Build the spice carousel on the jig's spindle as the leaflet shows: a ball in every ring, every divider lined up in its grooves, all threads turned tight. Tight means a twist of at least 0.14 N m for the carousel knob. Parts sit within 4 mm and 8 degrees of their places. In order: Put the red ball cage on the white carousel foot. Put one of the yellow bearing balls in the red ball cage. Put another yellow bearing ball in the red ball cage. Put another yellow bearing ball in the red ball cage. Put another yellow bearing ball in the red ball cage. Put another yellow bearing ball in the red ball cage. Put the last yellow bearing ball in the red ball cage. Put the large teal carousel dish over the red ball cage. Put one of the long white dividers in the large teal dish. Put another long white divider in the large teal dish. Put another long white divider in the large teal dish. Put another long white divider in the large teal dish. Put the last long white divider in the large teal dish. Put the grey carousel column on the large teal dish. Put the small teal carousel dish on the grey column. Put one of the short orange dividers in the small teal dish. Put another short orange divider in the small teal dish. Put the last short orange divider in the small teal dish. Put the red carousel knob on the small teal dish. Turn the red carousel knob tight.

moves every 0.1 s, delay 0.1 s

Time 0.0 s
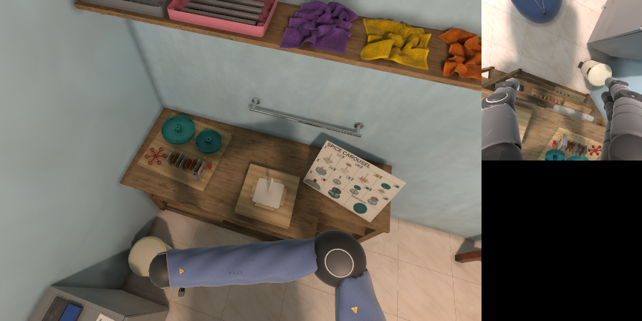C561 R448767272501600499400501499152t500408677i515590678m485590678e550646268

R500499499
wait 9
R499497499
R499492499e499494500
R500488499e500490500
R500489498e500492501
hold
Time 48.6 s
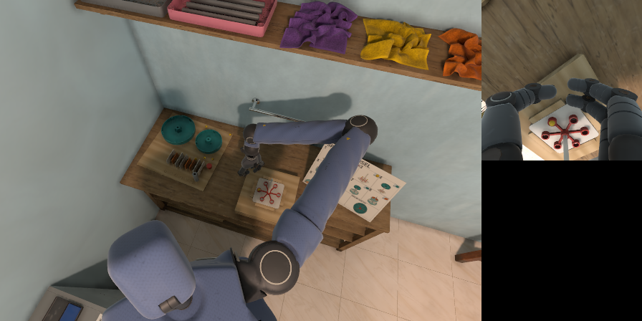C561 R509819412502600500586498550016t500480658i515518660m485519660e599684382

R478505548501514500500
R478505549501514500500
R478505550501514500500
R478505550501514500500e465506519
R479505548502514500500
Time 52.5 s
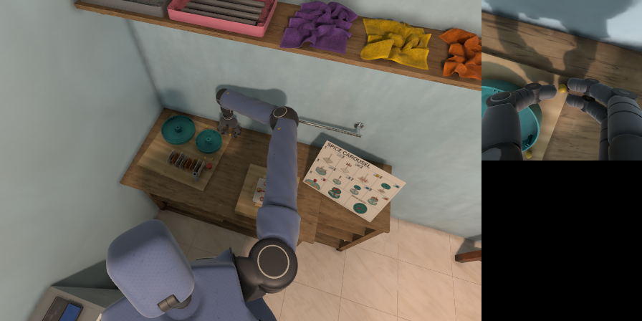C561 R480838482502600499599498484016t500480658i515518660m485519660e540704406

R499504499
R500503499
R500503498
R500498499
Rt500500501
hold
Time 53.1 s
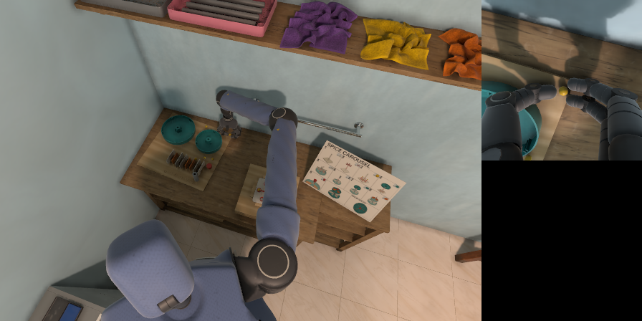C561 R480840482502600499599498484016t500480658i515518660m485519660e540705406

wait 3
Rt500503500i500497500m500497500
Rt500505500i500495500m500495500
hold
Rt500504500i500495500m500495500
Rt500503500i500495500m500495500
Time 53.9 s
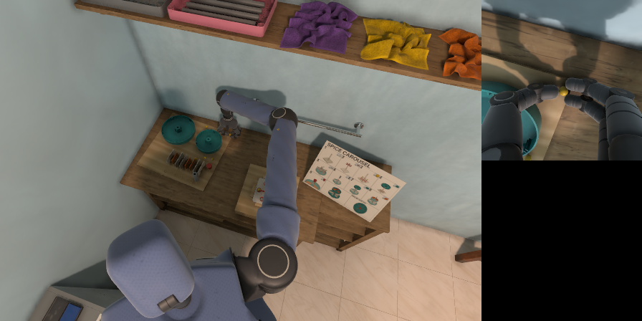C561 R480840482502600499599498484007t500485658i515514660m485514660e540705406

Rt500503500i500495500m500495500
Rt500499500i500500499m500500499
Rt500500499i500500499m500500499
hold
Rt500502499i500498499m500498499
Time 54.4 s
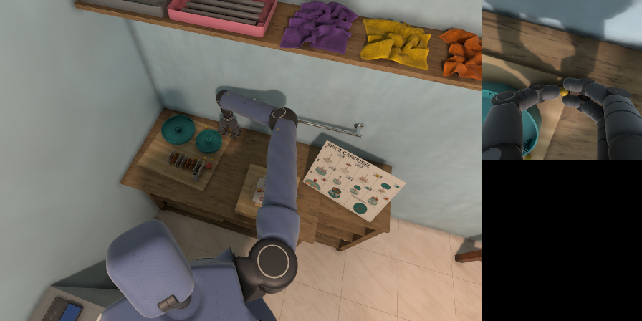C561 R480840482502600499599498484004t500485658i515512660m485512660e540705406

Ri500498500
hold
hold
R500488498
R501479494
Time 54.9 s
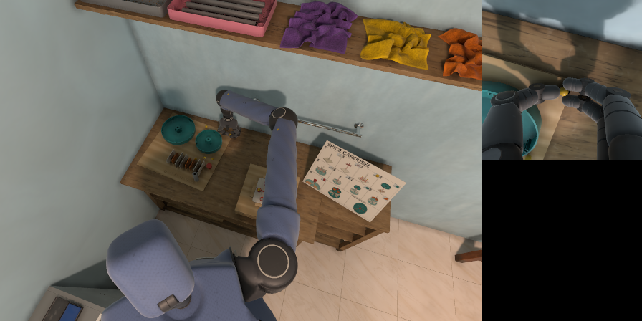C561 R480840482502600499599498484003t500486658i515511660m485512660e541704406

R504474479
R508478462
R513485451500499501500
R518492444499498501500
R523493443499497500500
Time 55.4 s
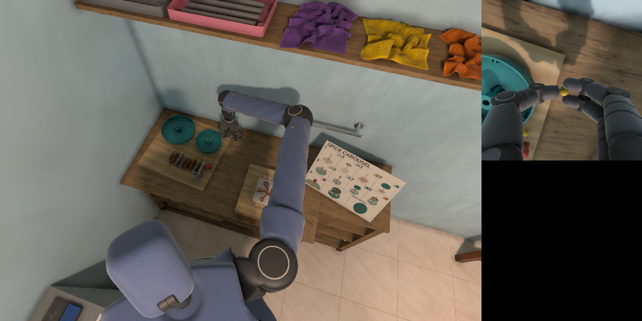C561 R485830465502600500599498485003t500486658i515511660m485512660e562698401

R526492446499496500500
R530490448499495500500e545493482
R532489449499495500500e544491480
R533489450499495500500e544493478
R535488451498495500500e545495474
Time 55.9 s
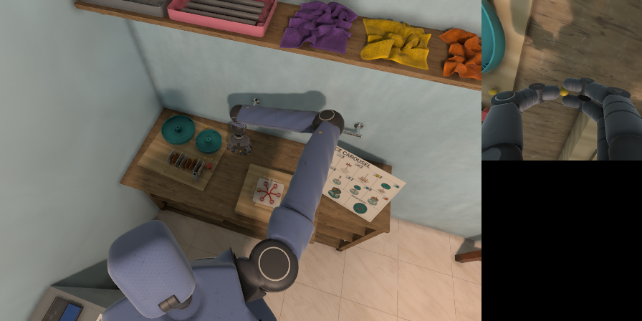C561 R500825437502600501600498493003t500486658i515511660m485512660e588693390

R535489451498495500500
R534488452499495500500
R534488451499495499500
R533487451499496499500e539495468
R531488452499496500500
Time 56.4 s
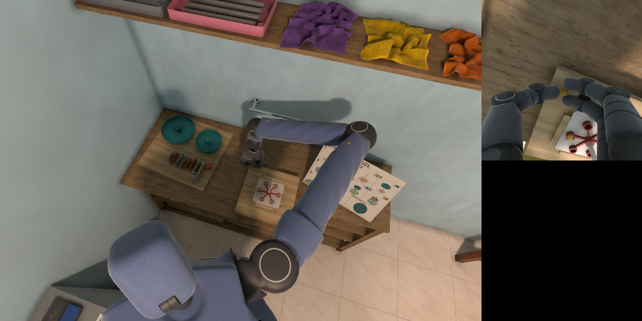C561 R518819412502600501600498502003t500486658i515511660m485512660e611690373

R529490453499497500500
R525495459499498499500
R519499469
R510505482499499500500
R503508492e504502496
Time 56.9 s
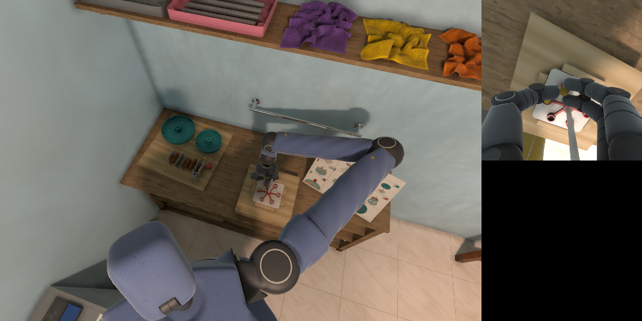C561 R532816391502600501600498507003t500486658i515511660m485512660e625692359

R500506497499500499500
hold
R500499499
hold
hold
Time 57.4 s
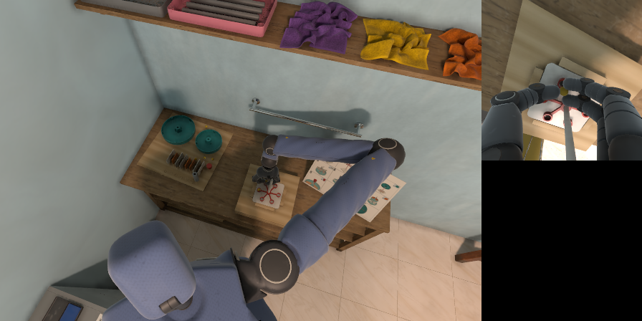C561 R532819390502600500600498507003t500486658i515511660m485512660e625692360

hold
hold
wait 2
R498499499
hold
hold
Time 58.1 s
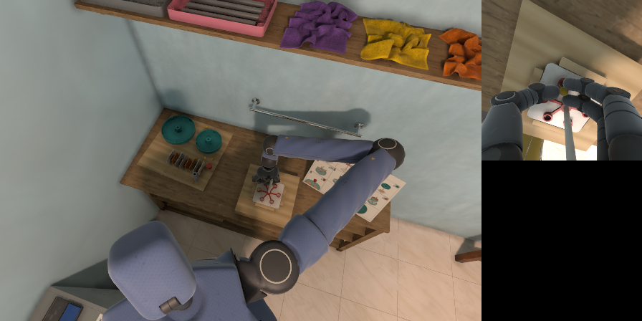C561 R532819390502600500600498507003t500486658i515511660m485512660e624692360

hold
R500504498
R500510498
R500512498
R499509499
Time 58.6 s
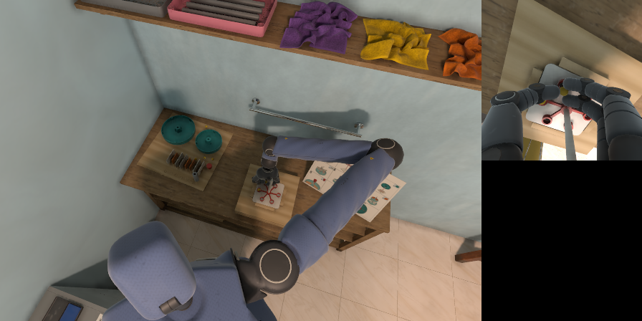C561 R532823390502600500600498507003t500486658i515511660m485512660e624693361

R499504499
hold
hold
hold
Rt500500499i500501500m500501500
Rt500497500i500504500m500504500
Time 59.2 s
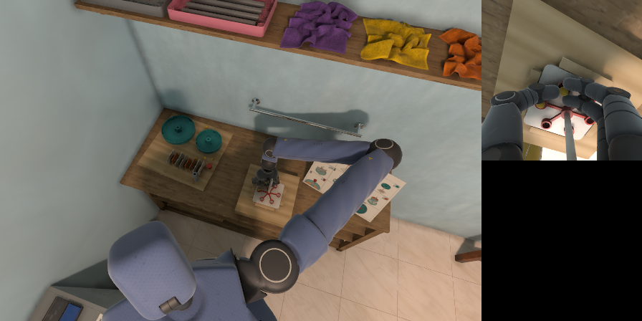C561 R532824390502600500600498507003t500486658i515511660m485512660e623694361

Rt500495501i500507500m500506501
Rt500495501i500507500m500506501
Ri500506500m500505500
Ri500503500m500504500
Ri500501500
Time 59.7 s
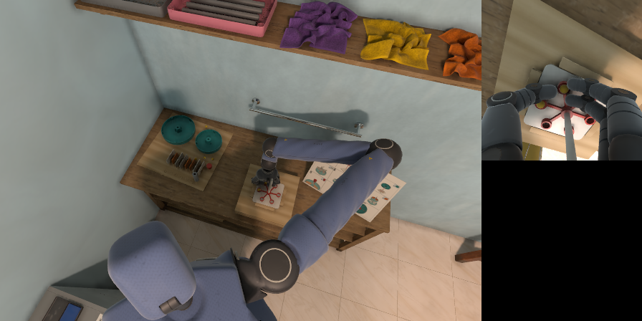C561 R532824390502600500600498507016t500480659i515519660m485518660e623694361

R499497499i500499500m500501500
R499489499m500499500
R497480502500499501500
R487478514
R475481526500498500500e477489524
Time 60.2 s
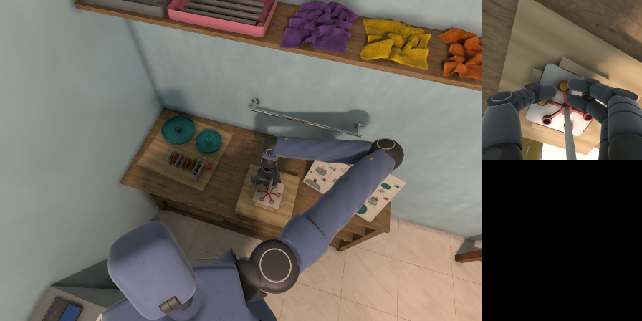C561 R531819391501600500600499508017t500480659i515519660m485519660e623692361

R466490537500497499500
R461499543500496499500
R461505543500496500500
R461504543501497500500e458501533
R462503541501497500500e459501530
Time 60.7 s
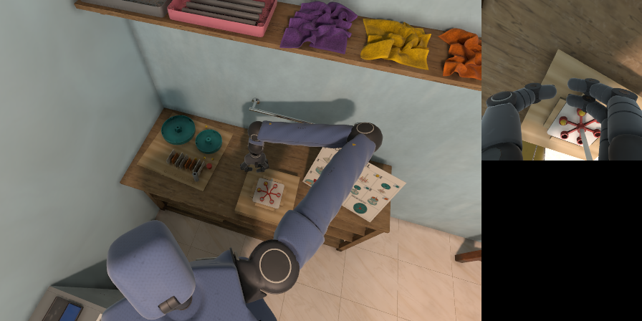C561 R513818413502600499599498513017t500480659i515519660m485519660e602689381

R462503542501497500500e458503528
R461504543501496500500e456502527
R461504543501496500500
R461504543501497500500
R462505542501497500500
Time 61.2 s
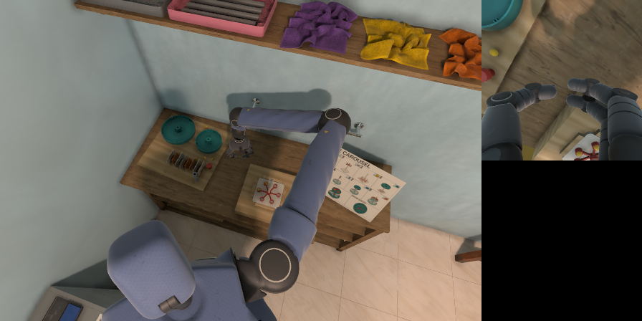C561 R492820437502600499598498520017t500480659i515519660m485519660e576691396

R462504543502496501500
R462504543502496500500
R462504542501497500500e446506517
R462503542501497500500
R462503544502497500500
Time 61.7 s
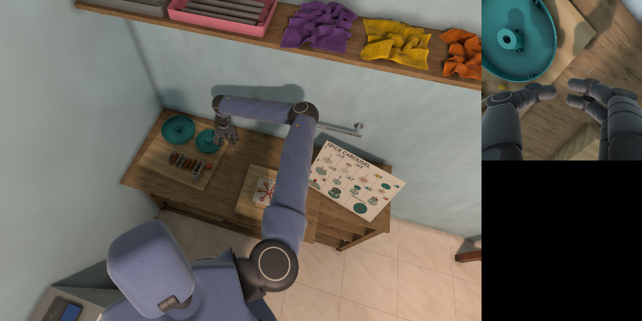C561 R472824461502600499597499526017t500480659i515519660m485519660e548693405

R462504543502497500500
R463504542502496500500
R462504542502496500500
R466504539502497500500
R468504536502497500500
